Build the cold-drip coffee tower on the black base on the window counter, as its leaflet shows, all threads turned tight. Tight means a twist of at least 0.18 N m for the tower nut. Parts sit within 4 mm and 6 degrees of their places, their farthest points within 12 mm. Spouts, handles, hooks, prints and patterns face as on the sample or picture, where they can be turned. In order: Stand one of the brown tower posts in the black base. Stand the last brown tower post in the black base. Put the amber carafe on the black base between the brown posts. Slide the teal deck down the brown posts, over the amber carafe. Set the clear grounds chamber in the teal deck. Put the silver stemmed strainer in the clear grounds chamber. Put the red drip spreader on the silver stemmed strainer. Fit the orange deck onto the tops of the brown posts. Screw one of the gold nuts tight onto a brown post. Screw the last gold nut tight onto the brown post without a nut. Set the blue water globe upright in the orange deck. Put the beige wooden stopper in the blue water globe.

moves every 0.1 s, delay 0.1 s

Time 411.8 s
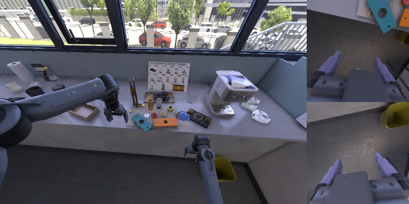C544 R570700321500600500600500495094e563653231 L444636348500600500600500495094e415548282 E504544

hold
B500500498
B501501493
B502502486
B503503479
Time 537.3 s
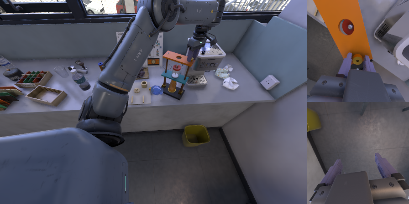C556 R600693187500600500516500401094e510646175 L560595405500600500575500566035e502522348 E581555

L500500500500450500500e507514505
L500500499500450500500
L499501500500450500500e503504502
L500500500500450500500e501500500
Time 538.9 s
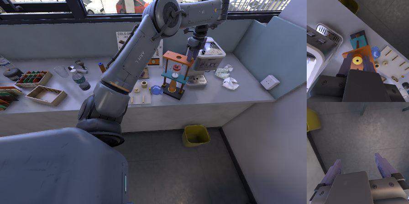C556 R600693187500600500516500401094e510646175 L560595405500600500424500435035e504526350 E581555

L500500500500450500500e500499500
L500500500500450500500e500500500
L500500500500449500500e500500500
L500500500500449500500e501500500
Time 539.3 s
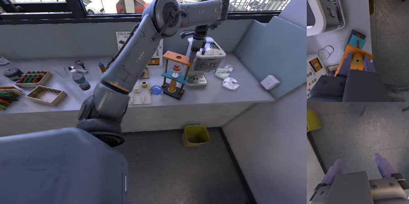C556 R600693187500600500516500401094e510646175 L559595405500600500491500400035e504526350 E581555

L500500500500450500500e501500500
L500500500500450500500e500501500
L500500500500449500500e500501500
L500500500500451500479e500500500
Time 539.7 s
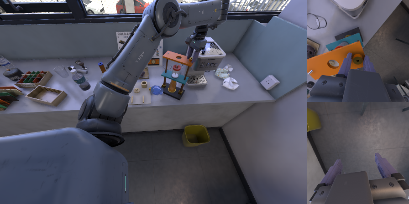C556 R600693187500600500516500401094e510647175 L560595405500600500564500423035e504526350 E581555

L500500500500464500500
L500500500500479500500e499499500
L500500500500490500500
hold
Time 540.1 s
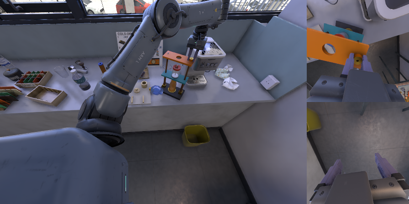C556 R600693187500600500516500401094e510646175 L560595405500600500592500461023e504526350 E581555

hold
hold
hold
L498508499
L497514497500504500500
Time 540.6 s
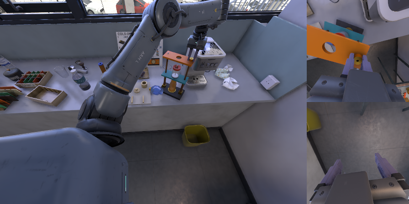C556 R600693188500600500516500401094e510646175 L560595405500600500592500462023e503525350 E581555

L496516498500522500500
L496516498499541501500
L496516498499549501500
L496516497499551501500
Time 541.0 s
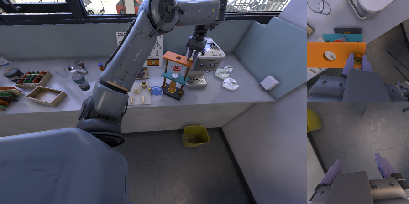C556 R600693188500600500516500401094e510647175 L559595405501600501561500421023e500522349 E581555

L496516497500552502500
L496516498500552502500
L496516498499551501500
L496516498499551501500
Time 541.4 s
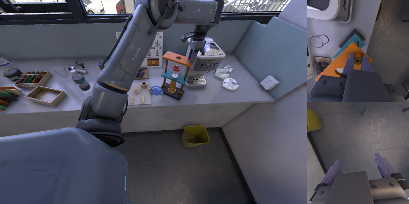C556 R600693188500600500516500401094e510646175 L560595405501600500487501401023e499518347 E581555

L496516498500551502500
L496516497500552502500e500501500
L495516497500552501500e499504504
L495515498500547501500e499505505
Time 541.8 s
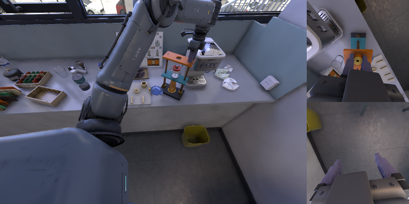C556 R600693188500600500516500401094e510647175 L559595405501600501421501439023e499517345 E581555

L496515498499529501500
L497515498499511501500
hold
L496515498
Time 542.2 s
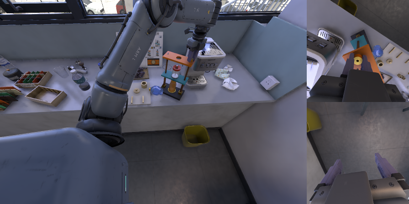C556 R600693188500600500516500401094e510646175 L560595405501600500408501462023e499517345 E581555

L496515498500502501500
L496515498500515501500
L496515498499529501500e500504504
L496515498499535501500e500505505
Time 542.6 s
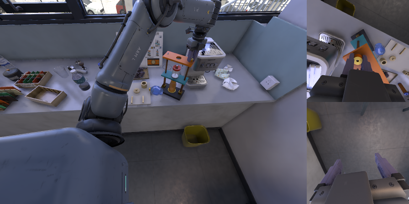C556 R600693188500600500516500401094e510646175 L559595405501600500401501483023e499516345 E581555

L496515498500534501500e500504505
L496515498500522501500
hold
hold
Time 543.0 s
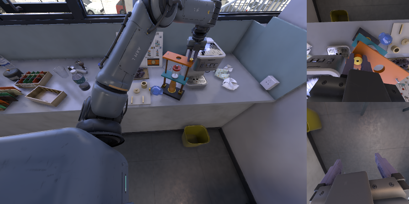C556 R600693188500600500516500401094e510646175 L559595405501600501401501516023e499517346 E581555

L497515498499516501500
L497515498499531501500e501505503
L496515498500536501500e500505505
L496515498500534501500e500504505
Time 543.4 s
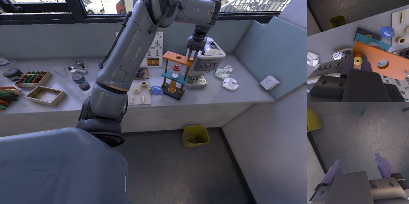C556 R600693188500600500516500401094e510646175 L559595405501600501414500551023e499517345 E581555

L496515498499521501500
L496515498499507501500
hold
hold
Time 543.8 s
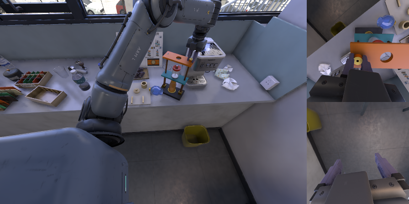C556 R600693188500600500516500401094e510646175 L559595405501600501425500566023e499517346 E581555

L496515498499516501500
L496515498499531501500e500504503
L496515497500536501500e500506505
L496515498500534501500e500505505
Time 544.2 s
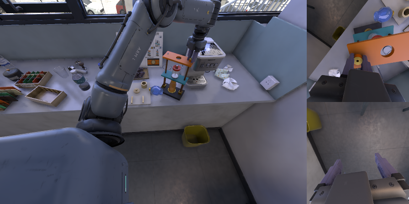C556 R600693188500600500516500401094e510647175 L559595405501600501454500589023e499517345 E581555

L496515498499521501500
L496515498499508501500
hold
hold
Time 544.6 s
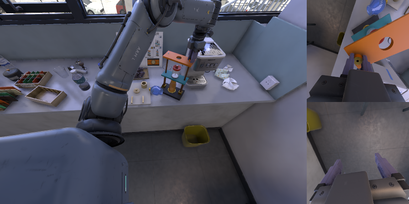C556 R600693188500600500516500401094e510646175 L559595405501600501471500596023e499517346 E581555

hold
L496515498499510502500
L496515498499518502500e501505504
L496515498499514501500
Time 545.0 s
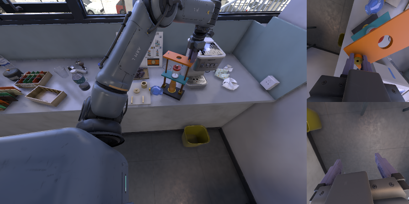C556 R600693188500600500516500401094e510646175 L560595405501600501483499599023e499517346 E581555

hold
hold
hold
hold
L498508500499498502500
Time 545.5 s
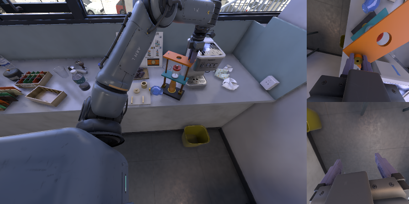C556 R600693188500600500516500401094e510646175 L560596405501600501487500599023e499517346 E581555

L500502502499495502518e508511502
L500501501500496501500
hold
L499501501
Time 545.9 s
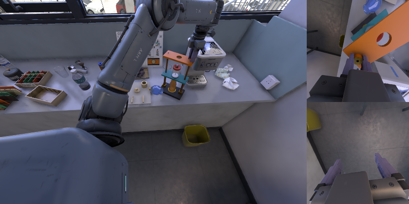C556 R600693187500600500516500401094e510646175 L560595406500600500482500598033e501519347 E581555

hold
L500500500
L500498499
L496487497500498500500e499499500
L490477494500495500500e495497501
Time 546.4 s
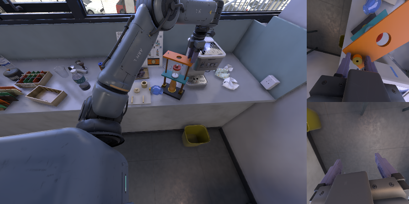C556 R600693187500600500516500401094e510646175 L559594405500600500482500598041e501519346 E581555

L477482485500490500500e474487506
L464496476499485500500
L457509474499482501500
L456517476500482501500
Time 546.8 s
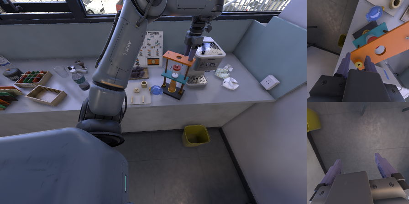C556 R600693187500600500516500401094e510646175 L547589398500600500464500593041e482513352 E581555

L456520481500482500500e442503519
L455522486500482500500e448504512
L454523492499482500500e454503506
L453523497499481500500e456508505
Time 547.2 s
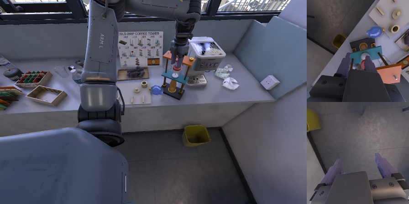C556 R600693187500600500516500401094e510646175 L528598390500600501440500580041e458515358 E581555

L453523501500481501500
L452524503500482501500
L453523505500483500500
L453523507500483500500
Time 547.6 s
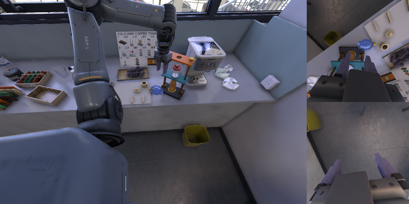C556 R600693187500600500516500401094e510646175 L506608391500600500420500560041e439521359 E581555

L453523508500482500500
L452523508500482501500
L452523508500483501500
L453522508500483500500e473507490
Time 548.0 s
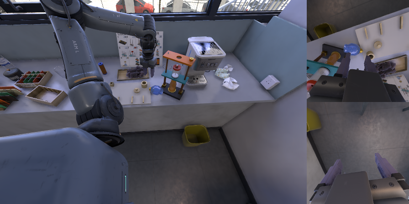C556 R600693187500600500516500401094e510646175 L485619394500600500407500535041e425524356 E581555

L453522508500482500500
L452523508500482500500
L453523508500483500500
L453523508500483501500
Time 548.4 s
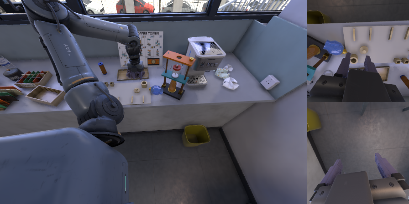C556 R600693187500600500516500401094e510646175 L464629398500600500400500509041e414526351 E581555

L453523508500482501500
L453522508501482500500
L453522508501483500500
L452523508500483500500
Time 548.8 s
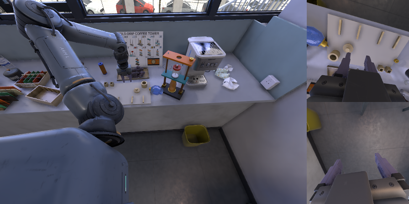C556 R600693187500600500516500401094e510646175 L443639401500600500402500481041e408530348 E581555

L453523508500482500500
L453522508500482500500
L453522508501483501500
L453523508501483501500
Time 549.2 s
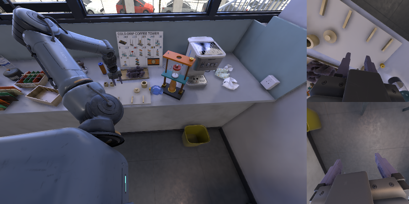C556 R600693187500600500516500401094e510646175 L421650405500600500411500455041e403535347 E581555

L453523508500482500500
L453522508500482500500
L453522508500483500500
L454523507500483501500
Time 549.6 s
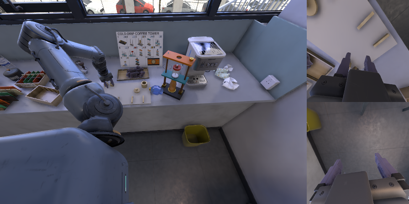C556 R600693187500600500516500401094e510646175 L400660409500600499426500433041e400545349 E581555

L455524508501483501500e493531503
L459525507501484500500e494534503
L469523505500489500500e499529505
L482518504500493501500e503523506
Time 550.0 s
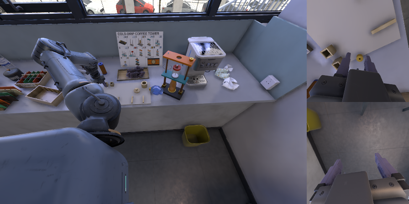C556 R600693187500600500516500401094e510646175 L381671411500600500445500416041e398559351 E581555

L492510502
hold
hold
L500500501
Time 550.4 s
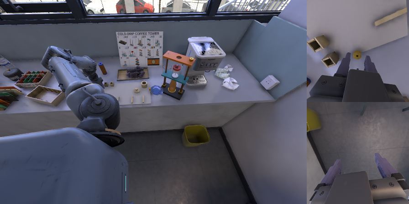C556 R600693187500600500516500401094e510646175 L378675412500600500449500414041e399562352 E581555

hold
hold
L500506500
L500513501
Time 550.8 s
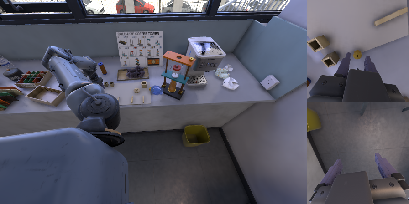C556 R600693187500600500516500401094e510646175 L378676412500600500449500414041e399563352 E581555

L501514501
L501511500500500500473
L500507500
L500504500
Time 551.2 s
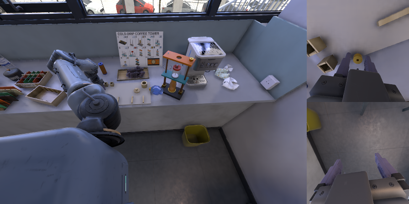C556 R600693187500600500516500401094e510646175 L378681413500600500449500414041e400567353 E581555

L500502500
L500501500
hold
hold
